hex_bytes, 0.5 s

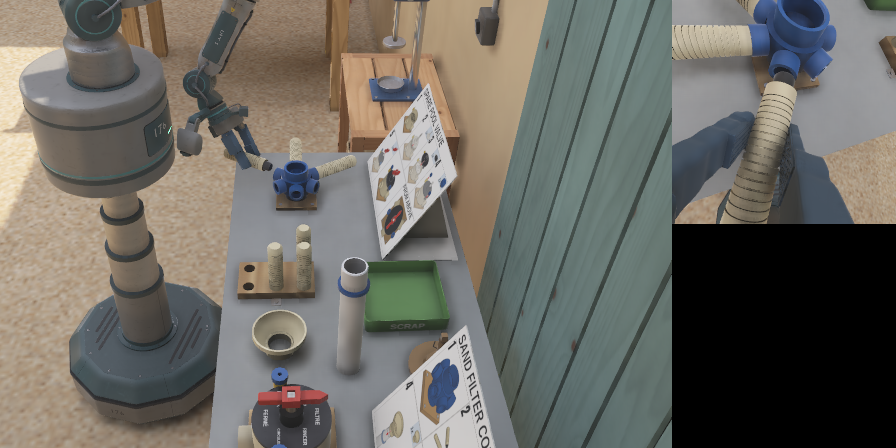R -210 1114 1535, 48 82 -32, -45 -9 -89, 32. Base. Camera 1192, 2 65 76, 100 -3 0

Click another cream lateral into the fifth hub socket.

7E97D3911800819803FFF800800800
